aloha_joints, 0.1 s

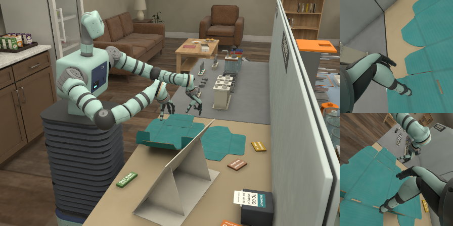R joints 63 46 -40 100 108 -87 7, 506 -82 171, -1 -1 -100, 27 96 -1, 81, tips 13 -11 103, 17 86 105, 3 90 106. L joints 59 39 -40 80 79 -112 104, 591 211 68, -27 -15 -95, -83 -47 31, 50, tips 13 3 105, 13 -82 106, 5 -37 62. Torso joints 228. Base. Camera 909 -1549 878, -23 88 -41, 97 25 -1
[1.030, 0.675, -0.695, 1.389, 1.372, -1.961, 1.818, 0.62, 0.013, 0.003, 0.105, 0.013, -0.082, 0.106, 0.005, -0.037, 0.062, 1.095, 0.800, -0.702, 1.746, 1.890, -1.520, 0.127, 1.00, 0.013, -0.011, 0.103, 0.017, 0.086, 0.105, 0.003, 0.090, 0.106, 0.228, 0.000, 0.000, 0.000]

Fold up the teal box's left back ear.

[1.020, 0.667, -0.701, 1.376, 1.347, -1.934, 1.802, 0.60, 0.013, 0.003, 0.103, 0.013, -0.079, 0.103, 0.005, -0.037, 0.063, 1.130, 0.646, -0.746, 1.614, 1.912, -1.546, -0.054, 1.00, 0.013, -0.010, 0.104, 0.018, 0.090, 0.104, 0.003, 0.090, 0.105, 0.228, 0.000, 0.000, 0.001]
